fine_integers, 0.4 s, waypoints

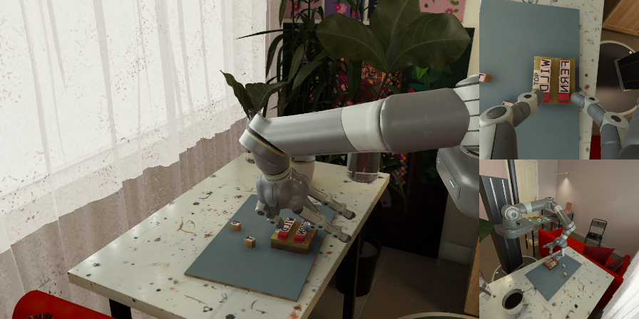R 484 48 81, -17 -44 -88, -97 22 8, 44, tips 0 -37 177, 30 125 157, 0 30 178, -30 125 157. Camera 426 983 615, 18 -91 -37, -98 -18 -2
48354,4798,8134,17088,-20911,3315,4388,0,-3698,17696,3034,12467,15685,0,3020,17789,-3034,12503,15658

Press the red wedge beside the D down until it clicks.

45180,4393,15756,17085,-20861,3172,4049,0,-3252,17583,3034,12414,15702,0,3081,17784,-3034,12475,15684
